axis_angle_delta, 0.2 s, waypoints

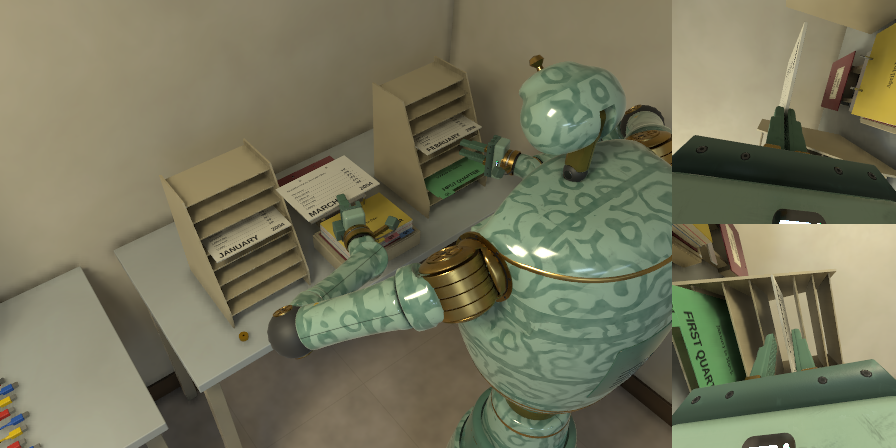R 581 -325 994, 93 36 -1, 1 0 100, 22. L 536 127 1077, 94 -33 0, 0 -1 -100, 3. Base. Camera -390 722 2041, 62 -38 -69, -57 -82 -6

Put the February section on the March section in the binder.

right position: 0.0 -0.1 0.1; rotation: -0.74 0.67 0.06 0.3
left position: 1.0 -8.5 -5.1; rotation: 0.49 -0.26 -0.83 0.4; gripper: 0.0
base: 0.0 0.0 0.0
